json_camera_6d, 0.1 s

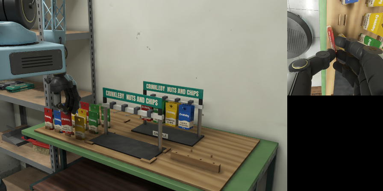R -357 66 1426, 10 91 39, 55 -38 74, 0, tips 0 -10 175, 30 6 177, 0 12 178, -30 6 177. Camera 614, 0 -96 -26
{"arm": {"position": [-0.357, 0.066, 1.426], "rotation": [-0.827, -0.142, 0.545, 0.554, -0.380, 0.741], "gripper": 0.000, "thumb": [0.000, -0.010, 0.175], "index": [0.030, 0.006, 0.177], "middle": [0.000, 0.012, 0.178], "ring": [-0.030, 0.006, 0.177]}}

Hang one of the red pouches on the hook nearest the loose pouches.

{"arm": {"position": [-0.315, 0.064, 1.397], "rotation": [-0.817, -0.150, 0.557, 0.564, -0.412, 0.715], "gripper": 0.000, "thumb": [0.000, -0.006, 0.174], "index": [0.030, 0.005, 0.177], "middle": [0.000, 0.008, 0.177], "ring": [-0.030, 0.006, 0.177]}}
